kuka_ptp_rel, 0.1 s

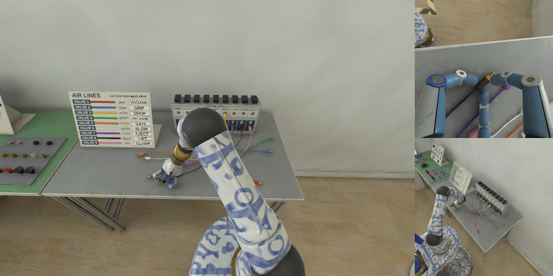R joints -37 48 -8 103 63 45 -74, 405 358 858, -22 50 -84, 64 72 26, 26, tips 0 -21 132, 18 11 133, -18 11 132. Torso joints 572. Base. Head 0 48. Camera 19 151 1595, 67 0 -74, 0 -100 0

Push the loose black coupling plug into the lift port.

PTP_REL {A1 -0.02, A2 0.05, A3 0.02, A4 -0.05, A5 0.02, A6 -0.02, A7 0.01}
GRIP(15.5)
SET_thumb({thumb_x 0.0, thumb_y 1.3, thumb_z -0.2})
SET_index({index_x -1.1, index_y -0.6, index_z 0.0})
SET_middle({middle_x 1.5, middle_y -1.0, middle_z -0.3})
